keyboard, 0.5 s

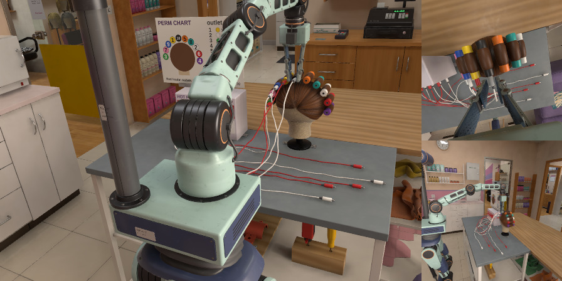R 278 386 1314, 2 100 4, 89 0 -45, 22. Base. Camera 702, -3 43 90, 100 8 0

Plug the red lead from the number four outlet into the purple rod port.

> d6 r32 s29 e7 l1
